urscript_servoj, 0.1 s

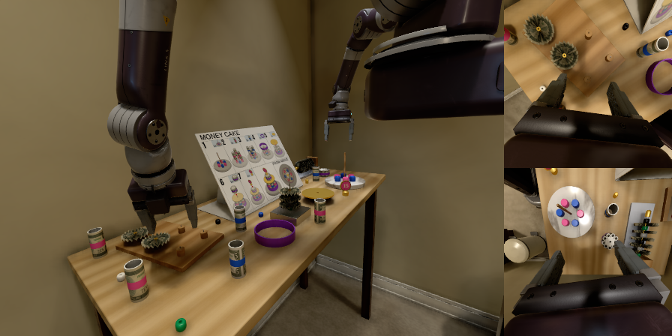R joints 43 52 15 75 12 50 29, 405 -462 987, -3 24 -97, 99 16 1, 94. L joints 36 52 30 82 71 27 35, 450 354 897, 33 -29 -90, -66 -75 1, 76. Torso joints 845. Base. Camera 26 567 1097, 65 -73 -21, -76 -65 -7
servoj([0.7497, 0.9055, 0.2652, 1.3055, 0.2018, 0.8646, 0.5118]) # right
rq_move(0) # right
servoj([0.6321, 0.9133, 0.5311, 1.4368, 1.2473, 0.4723, 0.6071]) # left
rq_move(49) # left
set_torso([0.845])
set_base([0.000, 0.000, 0.0000])

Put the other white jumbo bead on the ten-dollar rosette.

servoj([0.6908, 0.9943, 0.4691, 1.3688, 1.2420, 0.4517, 0.7258]) # left
set_base([0.000, 0.000, -0.0002])
